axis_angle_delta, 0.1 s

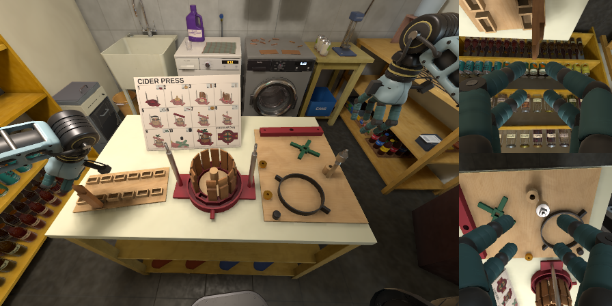R 499 -449 1104, -1 1 -100, -99 15 1, 45, tips 19 -30 131, 19 30 131, -19 30 131, -19 -30 131. L 462 421 1006, 4 62 -79, -100 7 1, 19, tips 19 18 131, 19 -18 131, -19 -18 131, -19 18 131. Base. Head -6 48. Camera 133 -9 1426, 67 -7 -74, -11 -99 0

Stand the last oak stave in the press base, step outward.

right gripper: 4.5; thumb: 0.0 -0.1 0.0; index: 0.0 0.0 0.0; middle: 0.0 0.0 0.0; ring: 0.0 0.0 0.0
left position: 0.0 0.2 -2.0; rotation: -0.17 -0.63 -0.76 0.7; gripper: 1.0; thumb: 0.0 -0.5 0.0; index: 0.0 0.5 0.0; middle: 0.0 0.5 0.0; ring: 0.0 -0.5 0.0
base: 0.0 0.0 0.0
